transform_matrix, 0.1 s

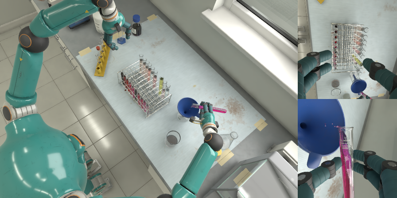R 747 -211 178, 57 62 -53, 42 34 84, 14, tips 0 -16 145, 12 15 146, -12 15 146. L 554 190 409, 20 0 -98, 98 1 20, 50, tips 0 34 145, 12 -33 147, -12 -33 146. Camera 286 -325 1042, 29 32 -90, 80 -60 4
right matrix: -0.702 0.422 0.574 0.747 0.709 0.335 0.620 -0.211 0.069 0.842 -0.535 0.178; gripper: 0.014; thumb: 0.000 -0.016 0.145; index: 0.012 0.015 0.146; middle: -0.012 0.015 0.146
left matrix: -0.005 0.980 0.197 0.554 1.000 0.005 -0.001 0.190 -0.002 0.197 -0.980 0.409; gripper: 0.050; thumb: 0.000 0.034 0.145; index: 0.012 -0.033 0.147; middle: -0.012 -0.033 0.146

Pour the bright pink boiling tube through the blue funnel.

right matrix: -0.728 0.369 0.578 0.750 0.685 0.388 0.616 -0.210 0.003 0.845 -0.535 0.178; gripper: 0.000; thumb: 0.000 0.008 0.133; index: 0.012 -0.003 0.138; middle: -0.012 -0.003 0.138
left matrix: -0.005 0.980 0.198 0.554 1.000 0.005 -0.001 0.190 -0.002 0.198 -0.980 0.409; thumb: 0.000 0.034 0.146; middle: -0.012 -0.034 0.146
